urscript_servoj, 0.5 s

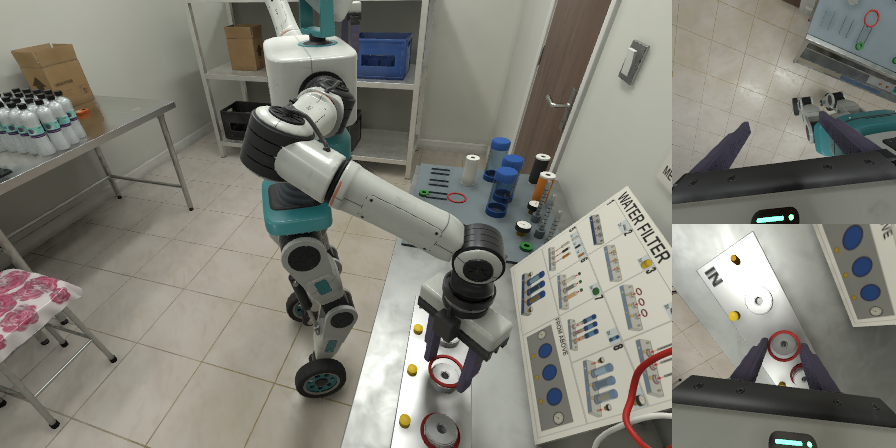R joints 67 119 -92 92 -79 68 -54, 158 -680 72, 0 -1 -100, 40 -92 1, 60. L joints 22 126 21 127 -35 99 -138, 224 298 377, 0 0 -100, 0 -100 0, 128. Torso joints 385. Base. Camera -80 -976 633, 15 79 -59, 98 -20 -3
servoj([1.1703, 2.0808, -1.6082, 1.5976, -1.3816, 1.1795, -0.9368]) # right
rq_move(136) # right
servoj([0.3774, 2.2047, 0.3745, 2.2229, -0.6059, 1.7267, -2.4077]) # left
rq_move(0) # left
set_torso([0.385])
set_base([0.000, 0.000, 0.0000])

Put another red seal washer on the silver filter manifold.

servoj([1.1667, 2.0506, -1.6741, 1.5799, -1.3781, 1.1095, -0.9380]) # right
rq_move(156) # right
set_base([0.000, 0.000, 0.0003])
